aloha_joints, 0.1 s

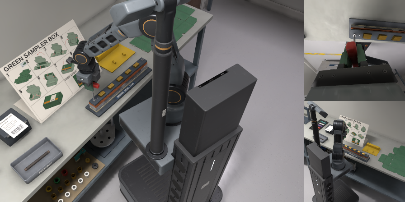R joints -42 9 123 0 48 -169, 323 240 172, 0 -1 -100, 52 -86 0, 17. Torso joints 490. Base. Camera -544 569 1168, 50 -38 -77, -59 -81 2
[-0.740, 0.150, 2.153, -0.002, 0.846, -2.944, 0.18, 0.490, 0.000, 0.000, 0.000]

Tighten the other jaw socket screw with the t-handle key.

[-0.741, 0.161, 2.158, -0.004, 0.830, -2.954, 0.00, 0.490, 0.000, 0.000, 0.000]
